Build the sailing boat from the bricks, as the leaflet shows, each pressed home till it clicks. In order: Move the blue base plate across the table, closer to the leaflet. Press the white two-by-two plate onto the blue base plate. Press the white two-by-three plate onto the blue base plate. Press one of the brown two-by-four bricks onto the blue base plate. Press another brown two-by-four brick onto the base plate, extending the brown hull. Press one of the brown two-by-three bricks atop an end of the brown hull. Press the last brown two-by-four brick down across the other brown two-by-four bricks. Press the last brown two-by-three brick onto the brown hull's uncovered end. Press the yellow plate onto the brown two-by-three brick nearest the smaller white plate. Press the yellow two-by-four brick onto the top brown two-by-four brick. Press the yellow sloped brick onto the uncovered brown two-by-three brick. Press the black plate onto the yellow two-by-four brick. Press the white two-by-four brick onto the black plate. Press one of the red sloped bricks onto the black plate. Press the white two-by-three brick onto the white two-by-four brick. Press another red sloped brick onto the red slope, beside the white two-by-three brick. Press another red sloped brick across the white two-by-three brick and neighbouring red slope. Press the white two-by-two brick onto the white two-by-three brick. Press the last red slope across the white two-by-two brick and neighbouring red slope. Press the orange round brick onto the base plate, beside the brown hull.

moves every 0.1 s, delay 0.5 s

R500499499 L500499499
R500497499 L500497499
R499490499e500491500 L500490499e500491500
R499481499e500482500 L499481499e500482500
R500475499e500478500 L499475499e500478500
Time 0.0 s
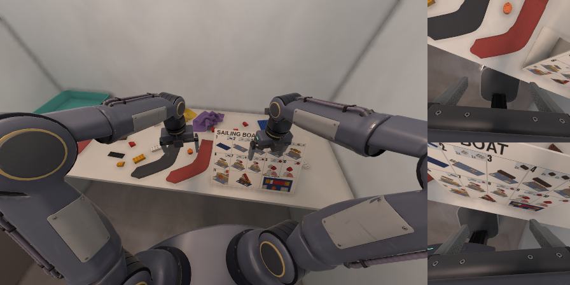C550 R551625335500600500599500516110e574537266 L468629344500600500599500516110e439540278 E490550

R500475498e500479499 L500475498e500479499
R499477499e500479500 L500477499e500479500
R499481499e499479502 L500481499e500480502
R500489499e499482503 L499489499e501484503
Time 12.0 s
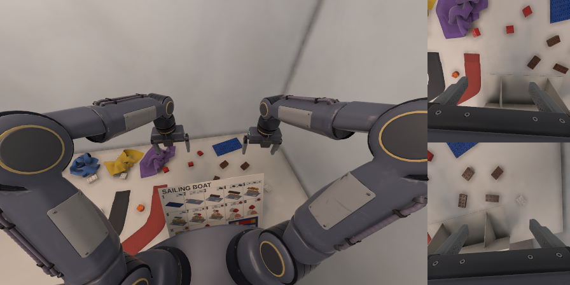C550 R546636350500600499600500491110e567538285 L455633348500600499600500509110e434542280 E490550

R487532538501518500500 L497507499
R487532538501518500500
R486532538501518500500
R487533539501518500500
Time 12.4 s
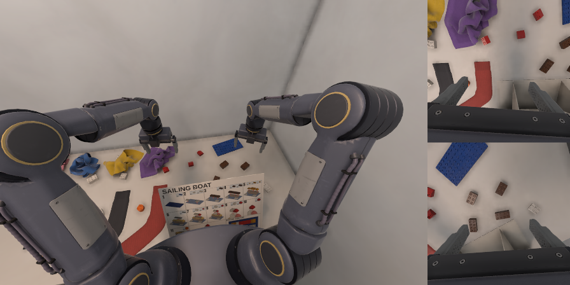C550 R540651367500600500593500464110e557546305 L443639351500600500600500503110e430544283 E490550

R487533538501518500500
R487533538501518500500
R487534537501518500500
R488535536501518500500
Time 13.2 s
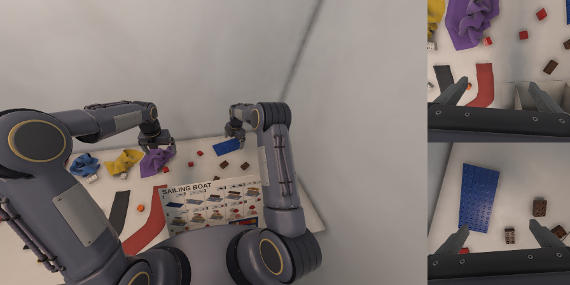C550 R529681401501600499560499420110e539580335 L442641351500600500600500502110e430544283 E490550

R499509502501503500500
hold
R500499499500500500500
hold
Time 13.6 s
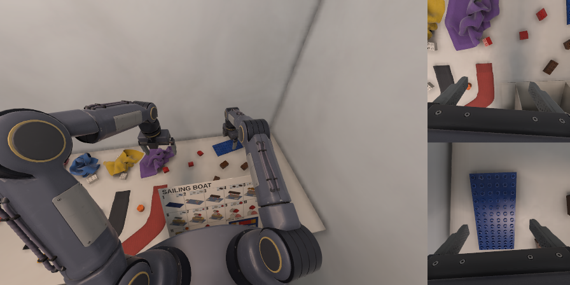C550 R525694412500600500541500409110e536602341 L442641351500600500600500502110e430544283 E490550

hold
hold
hold
R501498498
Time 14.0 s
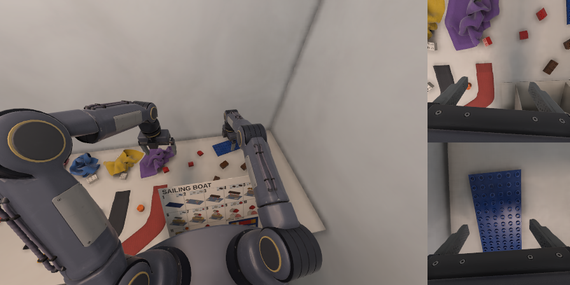C550 R525697413500600500539500408110e535605342 L442641351500600500600500502110e430544283 E490550

L500499498
R500498498
hold
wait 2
R499510499
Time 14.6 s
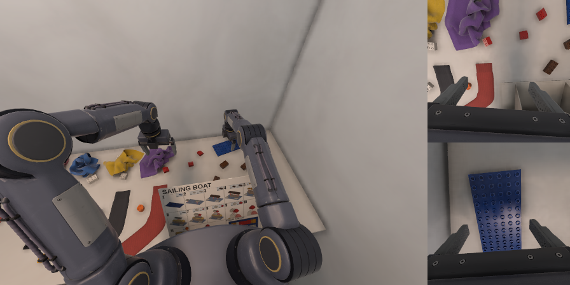C550 R525697412500600500539500408110e535604342 L442641351500600500600500502110e430544283 E490550

R499521499
R500522498
R500515499
R500507499
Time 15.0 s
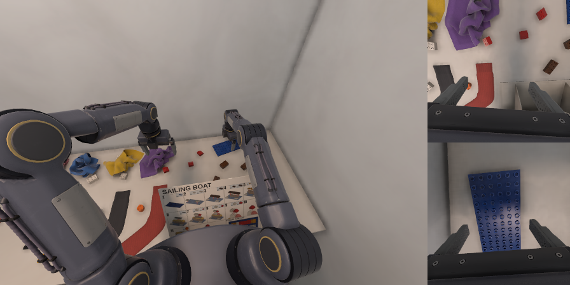C550 R525697412500600500539500408110e535604342 L442641351500600500600500502110e430544283 E490550

hold
hold
R500499498501500500460
R500499499501500500460
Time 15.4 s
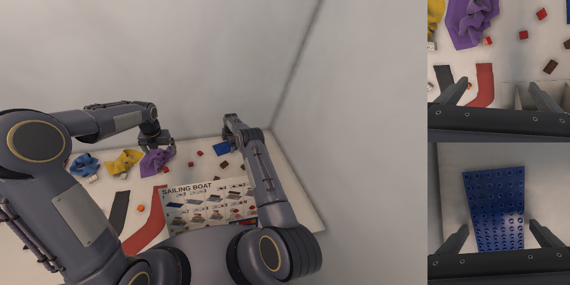C550 R525705412500600500539500408110e535611343 L442641351500600500600500502110e430544283 E490550

R500498499500500500460
R500499498500500500460
R500499498500500500460
R500499499500500500490
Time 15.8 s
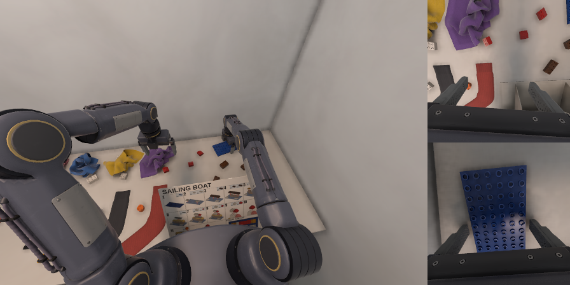C550 R525706412500600500539500408110e535611343 L442641351500600500600500502110e430544283 E490550

R501499499500500500490
R501499498500500500490
R500498498
R500490499
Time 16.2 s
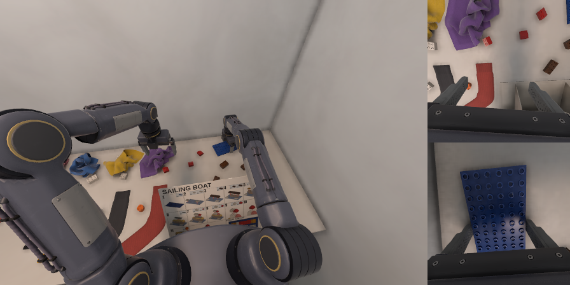C550 R525706412500600500539500408095e535611343 L442641351500600500600500502110e430544283 E490550

R499482498
R494475491
R488473484
R480475475500499500500
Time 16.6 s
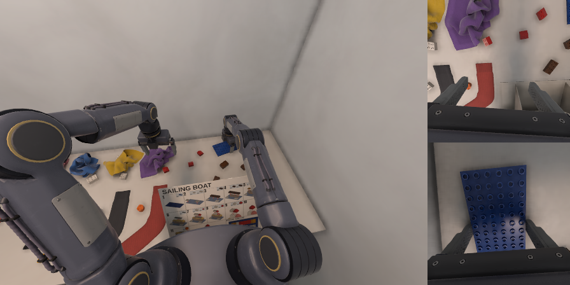C550 R525706412500600500539500408095e535611343 L442641351500600500600500502110e430544283 E490550

R475479468
R471482463
R470486462
R470488463
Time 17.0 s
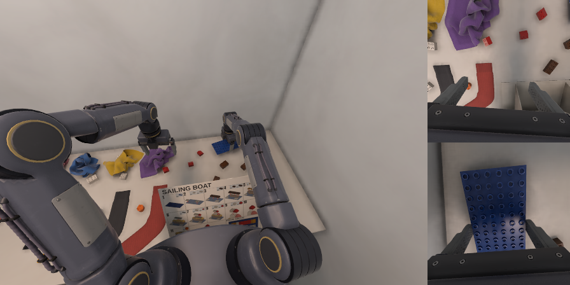C550 R522696409500600501539501408095e533599341 L442641351500600500600500502110e430544283 E490550

R470490463500499500500
R470492462
R470494462
R469496461
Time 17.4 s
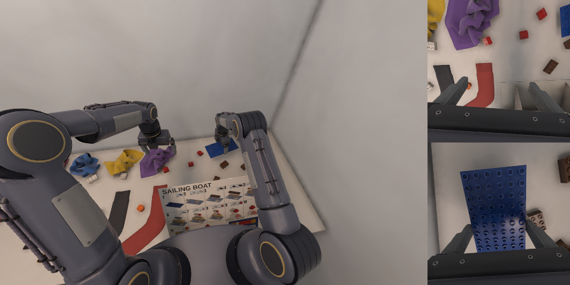C550 R510689394500600501540501408095e527582334 L442641351500600500600500502110e430544283 E490550

R470498462
R474502466
R478507472499499501500 L501499499
R485512481
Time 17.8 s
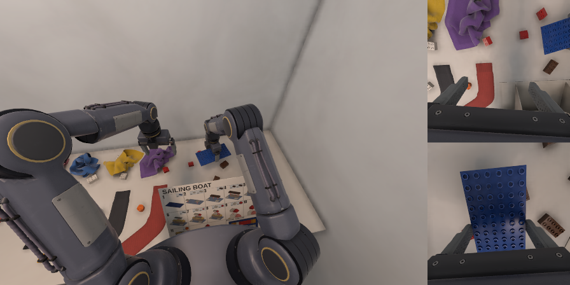C550 R497686378500600501541501409095e518572325 L442641351500600500600500502110e430544283 E490550

R492512489
R498507495500500500500
R500502498
hold
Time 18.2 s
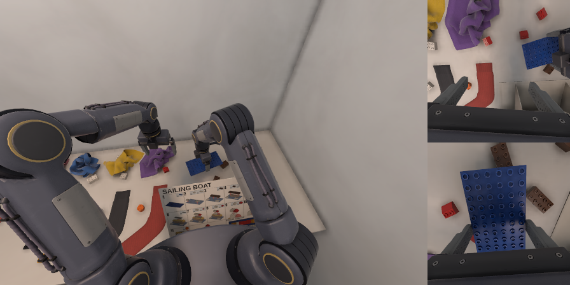C550 R485687364500600500541500409095e511569319 L442641351500600500600500502110e430544284 E490550

hold
B500501500
B499508495
B498520485
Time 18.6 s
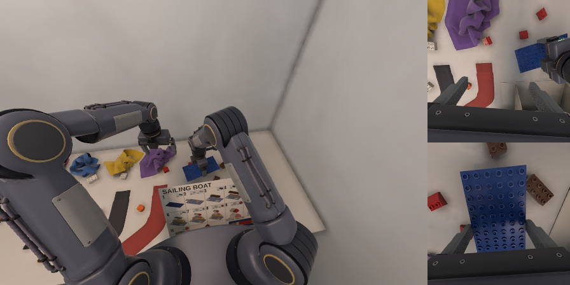C550 R483691361500600500541500409095e508570319 L442641351500600500600500502110e430544284 E490550

B497534475
B497546468
R498499499 B496555461
B496558458
B496558458
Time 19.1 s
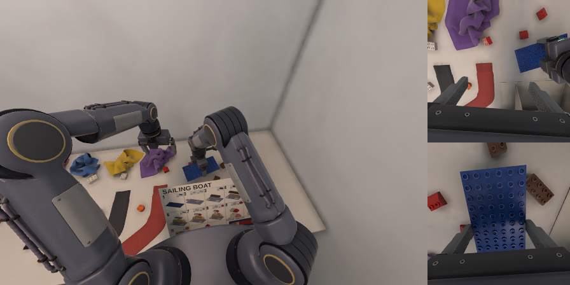C550 R482691361500600500541500409095e506570318 L442641351500600500600500502110e428544283 E490550

B497557459
B497550464
B497540471
B498527480
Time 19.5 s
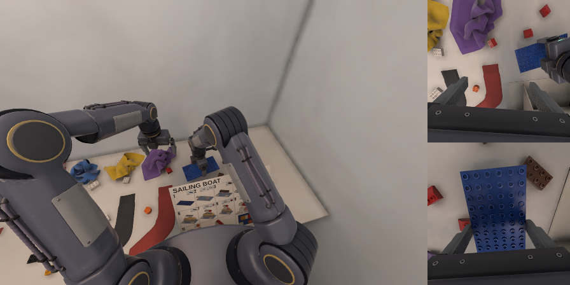C550 R483691361500600500541500409095e507571318 L442641351500600500600500503110e428544284 E490550

B499514490
hold
hold
hold
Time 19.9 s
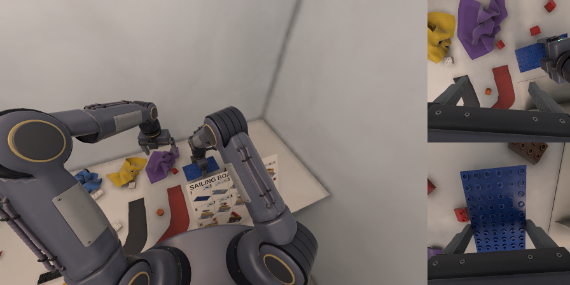C550 R483691361500600500541500409095e508571319 L443641351500600500600500502110e430544284 E490550

hold
hold
hold
hold
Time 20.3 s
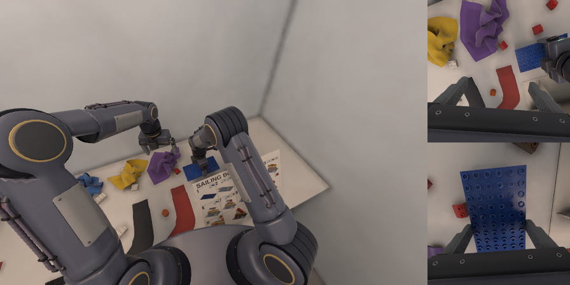C550 R483691361500600500541500409095e509570319 L443641351500600500600500502110e431544284 E490550

E504501
E524506
E554513
E583520
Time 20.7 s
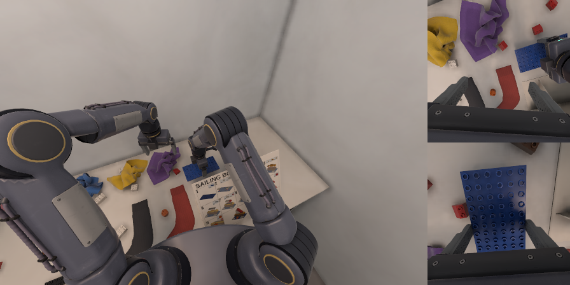C550 R483691361500600500541500409095e508571319 L442641351500600500600500502110e430544283 E490550

E597524
E591523
E565516
hold
hold
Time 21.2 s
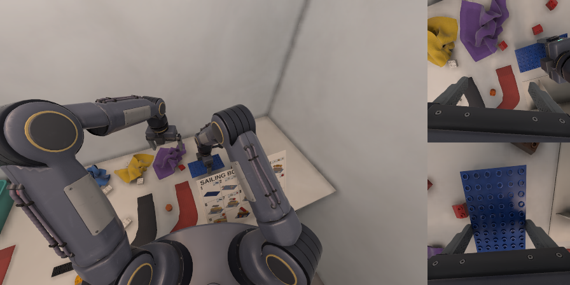C552 R500690363500600500529500404095e520570317 L459641358500600500599500489110e438544293 E498551

hold
hold
hold
hold
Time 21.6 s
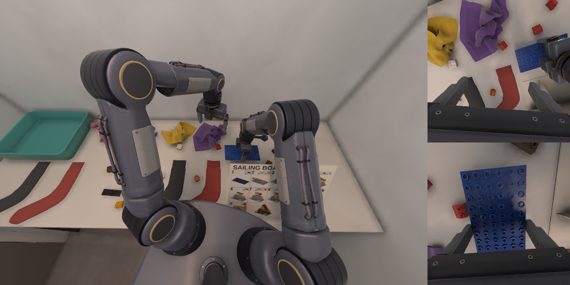C557 R547688356500600500494500400095e549568306 L506639366500600500589500455110e464542312 E519556

R500511499
R499523499
R499528499
R499526499
R500521498
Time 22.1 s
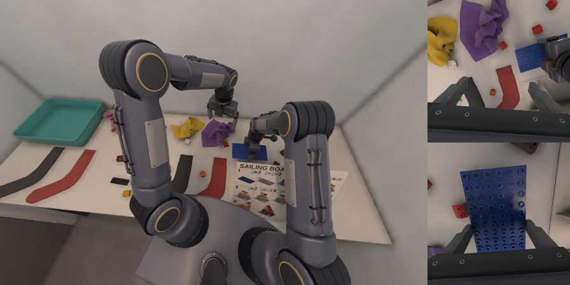C557 R550688354500600500491500400095e552568305 L510639366500600500588500452110e466542313 E520557

R500515499
R500507499
R500502499
hold
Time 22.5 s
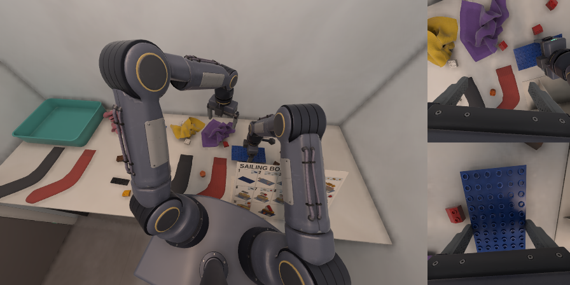C557 R550698354500600500491500400095e551576309 L510639366500600500588500452110e466542313 E520557

hold
R501501499500501500515 L500499499500500500460
L500499499500500500460
L500499499500500500460
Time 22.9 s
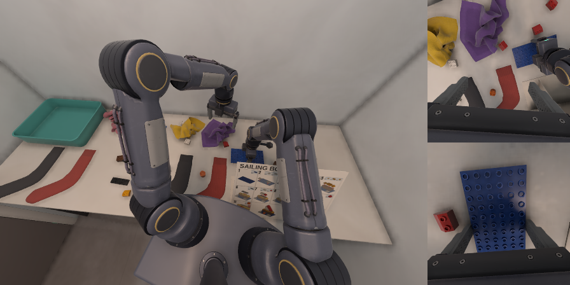C557 R550703354500600500491500400095e551579311 L510639366500600500588500452110e466542313 E520557

hold
L500499499500500500460
L500499499500500500460
R500499498 L500499498500500500466
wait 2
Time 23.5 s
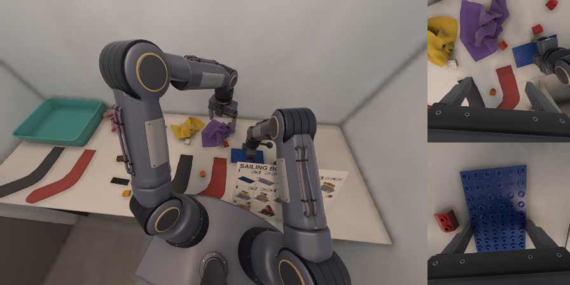C557 R550704354500600500490500401106e551579311 L510639366500600500588500452083e466542313 E520557

hold
R500495499 L497502502501502500500
R500488499 L491506507501505500500
R504480498 L484511513500509500500
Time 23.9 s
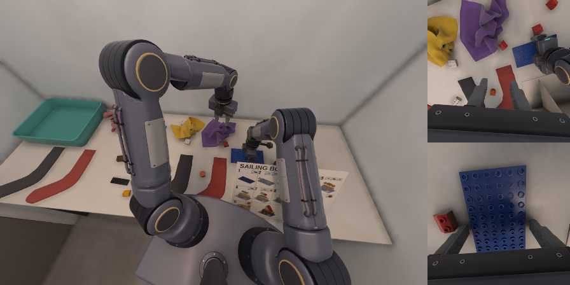C557 R550704354500600500490500401110e551579311 L510639365500600500588500452035e466542313 E520557

R511474497500499500500 L477515519500513500500
R521471495 L473518523500516500500
R532471492500499500500 L470520526500517500500
R539473490500499500500 L467521527500516500500
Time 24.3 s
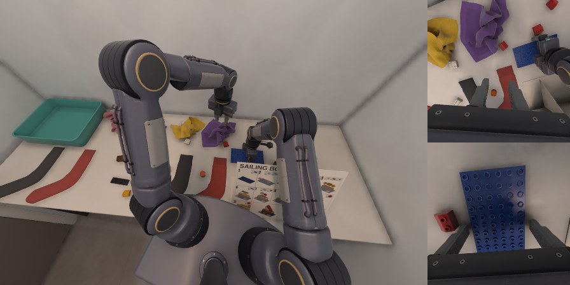C557 R550701354500600500490500401110e551578310 L509640367500600500586500449035e465542314 E520557

R541476490500498500500 L467521527501516500500
R542477490 L466521528501517500500
R543478489 L466521528501517500500
R543480489500499499500 L467521527500516500500
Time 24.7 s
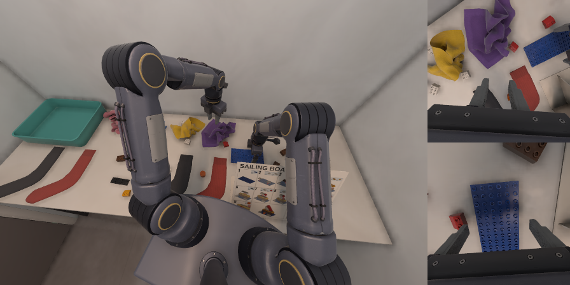C557 R559689352500600500491500400110e557568305 L497648377500600500573499431035e462547321 E520557

R545481489500498499500 L467521528500516500500
R544483490 L467522528501516500500
R544484489499499500500 L468523526501516500500
R545486489500499500500 L469524526501516500500
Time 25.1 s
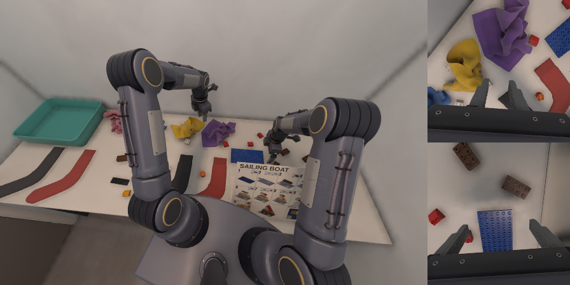C557 R577680348500600500493500400110e568560298 L482658390500600500554500416035e456555330 E520557

R546488489500499500500 L469526526501516500500
R544491489500498500500 L470528525501516501500
R538497491 L472530523500517500500
R529503493 L476531520500516500500
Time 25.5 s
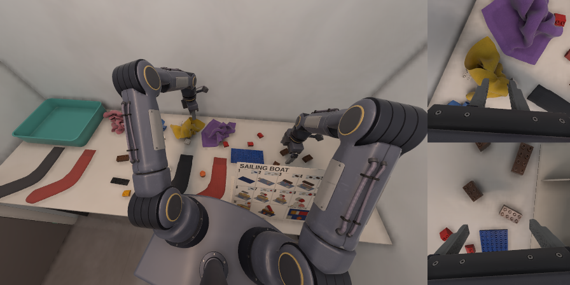C557 R597672344500600500495500400110e579557291 L468668402500600499531499405035e449567339 E520557

R518509495 L481532515501513500500
R508509497 L487528510501511500500
R502505498 L493521505501508500500
R500500499 L498513501501504500500
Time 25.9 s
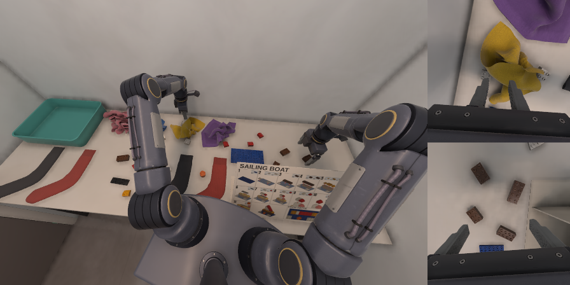C557 R615669339500600500497500400110e589557287 L455681414500600499507499400035e444584346 E520557

R500499499500499500500
hold
hold
hold
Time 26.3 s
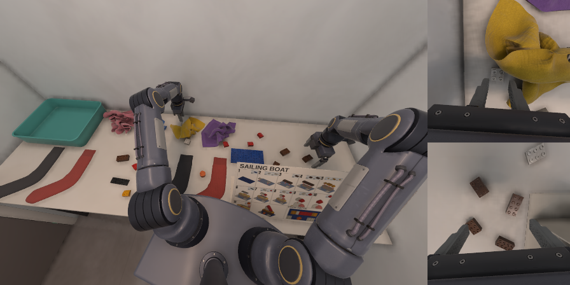C557 R620672338500600500497500400110e592560287 L449693419500600499490499401035e443597350 E520557

hold
hold
L501498499
hold
hold
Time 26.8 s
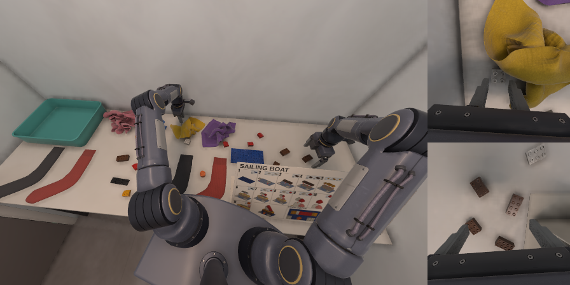C557 R620672338500600500498500400110e592560287 L448694419500600500489500401035e443598350 E520557

hold
L501508499
L501516499
L501517498
L500512498
L500507499
hold
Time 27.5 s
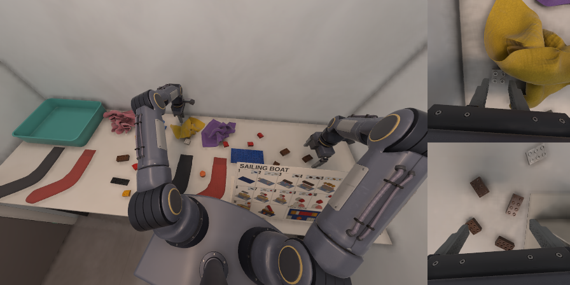C557 R620672338500600500498500400110e592560288 L449696419500600500489500401035e443599350 E520557

L500499499
hold
L500499498500500501465
hold
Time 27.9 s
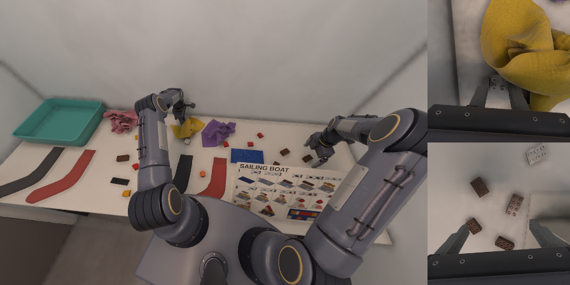C557 R620672338500600500498500400110e592560287 L449702419500600500489500401035e444604351 E520557

hold
hold
hold
hold
hold
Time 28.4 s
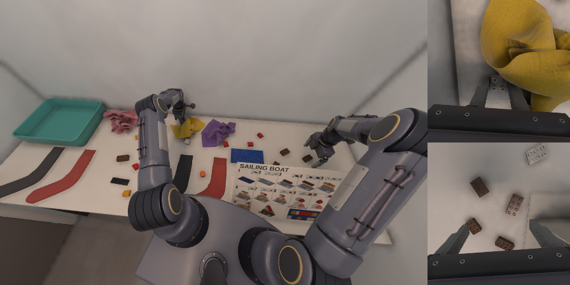C557 R620672338500600500498500400110e592560287 L449702419500600500489500401035e444603351 E520557

hold
L500495499
L500475499
L502456498
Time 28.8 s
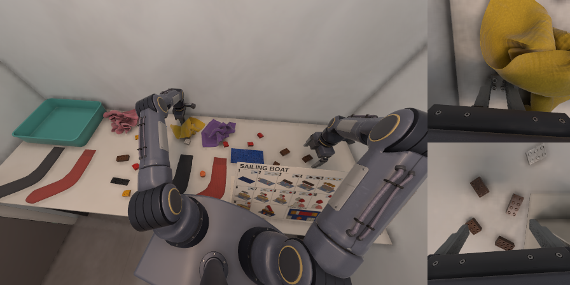C557 R620672338500600500498500400110e592560287 L449702419500600500489500401025e444603351 E520557

L512456494
L524469488
L535481482
L544486478
L548491476
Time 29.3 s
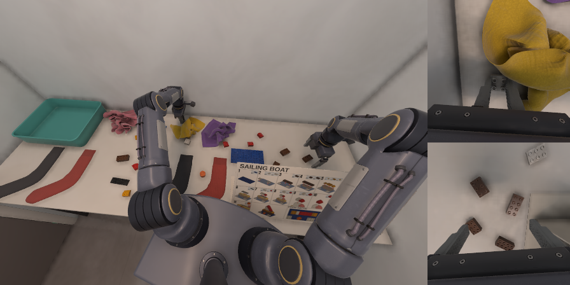C557 R620672338500600500498500400110e592560287 L449692419499600500489500401025e443596350 E520557

L550494474
L550496474
L549497476
L550499475
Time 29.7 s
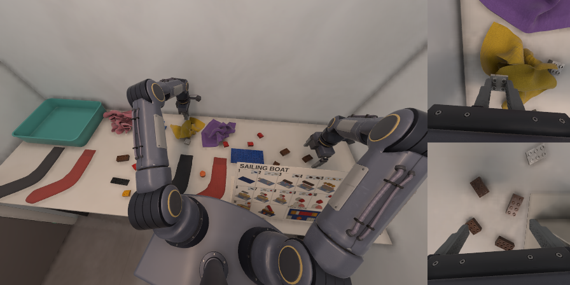C557 R620672338500600500498500400110e592560287 L463682412499600500489500401025e448583347 E520557

L550500475
L550501475
L548502476
L549502476
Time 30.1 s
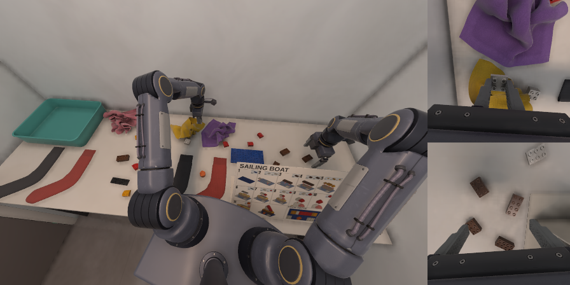C557 R620672338500600500498500400110e592560288 L485681402499600500489500401025e458575344 E520557

L548502476
L549503475
L549504475
L549505475500499500500
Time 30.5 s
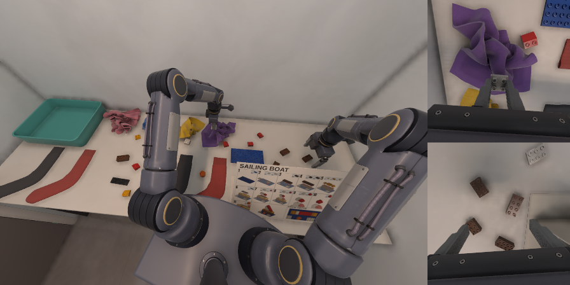C557 R620672338500600500498500400110e591560288 L507681391499600500489500401025e470573342 E520557

L549506475
L547507476
L548508476
L548510477
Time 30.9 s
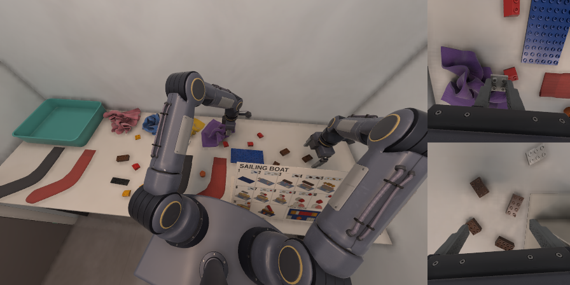C557 R620672338500600500498500400110e591560288 L528683381499600500489500401025e484574340 E520557

L546512478
L541515479
R499499499 L533517482
L521517489
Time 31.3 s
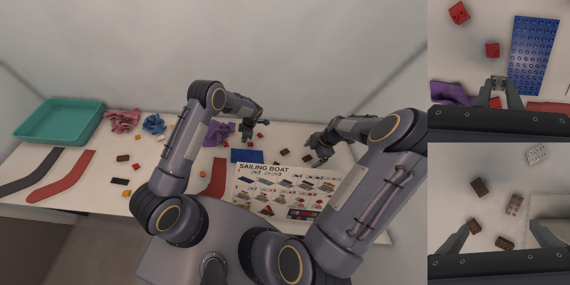C557 R620672338500600500498500400110e591560288 L550686370499600500490500401025e499579336 E520557

L511515494
L504508498
hold
hold
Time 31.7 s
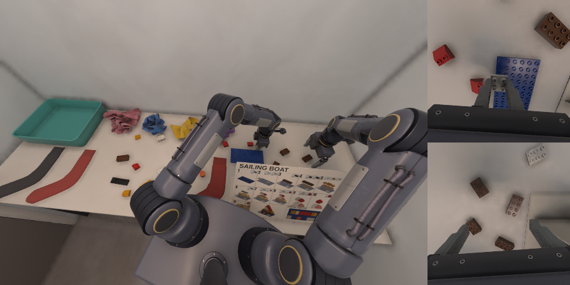C557 R620672338500600500498500400110e591560288 L567693362499600500490500401025e512588331 E520557

hold
L498499499
hold
L498501500
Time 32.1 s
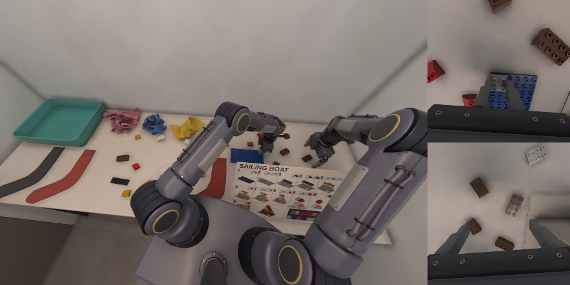C557 R620672338500600500498500400110e591560288 L571697360499600500490500401025e515593330 E520557

L497502501
L497502501
hold
hold
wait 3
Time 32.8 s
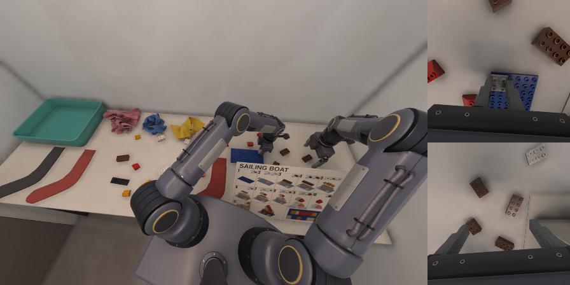C557 R620672338500600500498500400110e591560288 L570698360499600500490500401025e515593330 E520557

L498499499
hold
L498499500
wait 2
L500500499
L501501499
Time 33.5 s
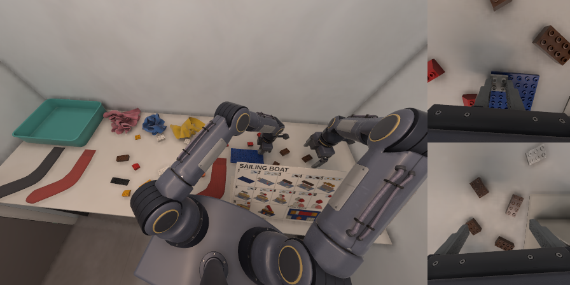C557 R620672338500600500498500400110e591560288 L570698360499600500490500401025e515593330 E520557

L500502499
L499502499
L498502499
L498503498
L498507498
L498511498
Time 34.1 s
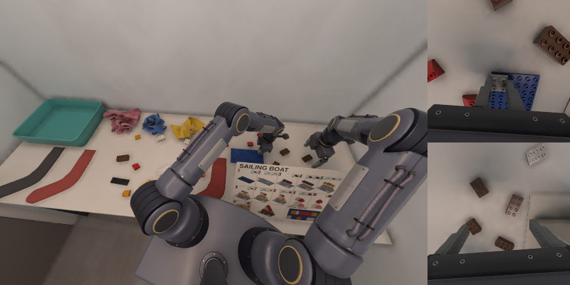C557 R620672338500600500498500400110e591560288 L570699361499600500490500401025e515594330 E520557

L498510498
L498508498
L498503499
L498500499
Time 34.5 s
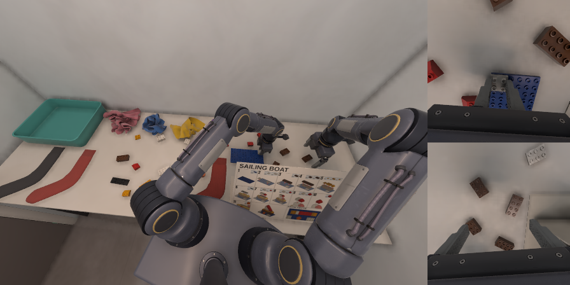C557 R620672338500600500498500400110e591560288 L570700361499600500490500401025e515594331 E520557

L499499499
hold
hold
hold
